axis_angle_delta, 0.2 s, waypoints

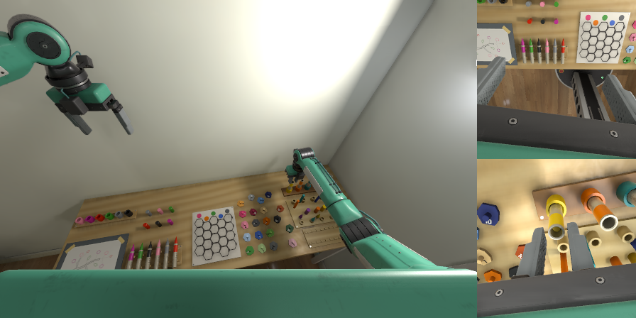R 645 -302 118, 0 -1 -100, 17 -99 1, 25. L 502 367 599, 0 0 -100, 0 -100 0, 110. Base. Head 0 49. Camera 134 1 902, 65 0 -76, 0 -100 0

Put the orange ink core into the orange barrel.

right position: -0.1 0.0 0.5; rotation: 0.95 0.30 0.00 0.7
left position: 0.0 0.0 0.0; rotation: 0.68 -0.73 -0.07 0.1
base: 0.0 0.0 0.1
